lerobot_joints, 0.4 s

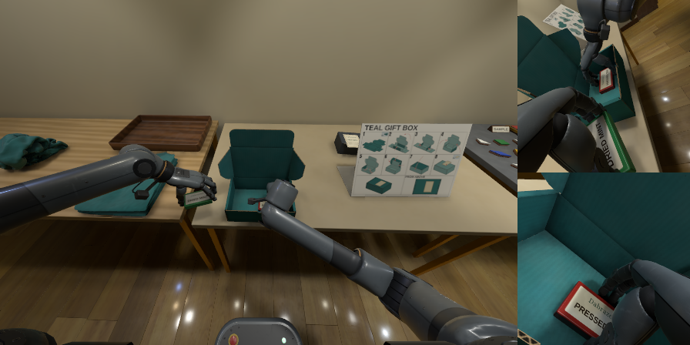R joints 22 27 -50 110 2 -83 61, 534 -53 805, 1 -1 -100, 100 -2 1, 63, tips 17 6 124, 27 86 125, 6 86 125, -16 85 121. L joints 36 85 -43 124 102 -50 -32, 485 208 897, 0 1 -100, -32 95 0, 88, tips 16 5 124, 29 -101 125, 6 -98 125, -17 -99 122. Torso joints 622. Base. Head 0 45. Camera 132 0 1380, 71 0 -71, 0 -100 0
{"right_j1.pos": 22.3, "right_j2.pos": 26.6, "right_j3.pos": -49.7, "right_j4.pos": 109.9, "right_j5.pos": 1.7, "right_j6.pos": -82.7, "right_j7.pos": 60.8, "right_grip.pos": 66, "right_thumb_x.pos": 16.6, "right_thumb_y.pos": 6.1, "right_thumb_z.pos": 123.7, "right_index_x.pos": 27.1, "right_index_y.pos": 85.5, "right_index_z.pos": 125.0, "right_middle_x.pos": 5.6, "right_middle_y.pos": 85.7, "right_middle_z.pos": 124.8, "right_ring_x.pos": -16.0, "right_ring_y.pos": 85.2, "right_ring_z.pos": 121.0, "left_j1.pos": 35.5, "left_j2.pos": 84.9, "left_j3.pos": -43.4, "left_j4.pos": 123.8, "left_j5.pos": 102.0, "left_j6.pos": -49.9, "left_j7.pos": -32.3, "left_grip.pos": 91, "left_thumb_x.pos": 16.4, "left_thumb_y.pos": 4.5, "left_thumb_z.pos": 123.8, "left_index_x.pos": 28.5, "left_index_y.pos": -100.7, "left_index_z.pos": 125.2, "left_middle_x.pos": 5.6, "left_middle_y.pos": -98.2, "left_middle_z.pos": 124.9, "left_ring_x.pos": -17.2, "left_ring_y.pos": -98.7, "left_ring_z.pos": 121.8, "t1.pos": 622.5, "forward.pos": 0.0, "left.pos": 0.0, "turn_left.pos": 0.0, "pan.pos": -0.1, "tilt.pos": 45.0}

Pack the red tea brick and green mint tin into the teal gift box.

{"right_j1.pos": 23.1, "right_j2.pos": 26.6, "right_j3.pos": -48.5, "right_j4.pos": 112.1, "right_j5.pos": 2.8, "right_j6.pos": -85.4, "right_j7.pos": 59.9, "right_grip.pos": 70, "right_thumb_x.pos": 16.6, "right_thumb_y.pos": 4.5, "right_thumb_z.pos": 123.7, "right_index_x.pos": 27.2, "right_index_y.pos": 88.4, "right_index_z.pos": 125.0, "right_middle_x.pos": 5.6, "right_middle_y.pos": 88.3, "right_middle_z.pos": 124.8, "right_ring_x.pos": -16.1, "right_ring_y.pos": 89.4, "right_ring_z.pos": 121.0, "left_j1.pos": 35.5, "left_j2.pos": 84.9, "left_j3.pos": -43.4, "left_j4.pos": 123.9, "left_j5.pos": 102.0, "left_j6.pos": -49.9, "left_j7.pos": -32.3, "left_grip.pos": 76, "left_thumb_x.pos": 16.9, "left_thumb_y.pos": -6.6, "left_thumb_z.pos": 125.8, "left_index_x.pos": 30.5, "left_index_y.pos": -97.6, "left_index_z.pos": 126.2, "left_middle_x.pos": 4.6, "left_middle_y.pos": -92.6, "left_middle_z.pos": 125.5, "left_ring_x.pos": -18.2, "left_ring_y.pos": -97.2, "left_ring_z.pos": 121.8, "t1.pos": 622.5, "forward.pos": 0.0, "left.pos": 0.0, "turn_left.pos": 0.0, "pan.pos": -0.1, "tilt.pos": 45.0}
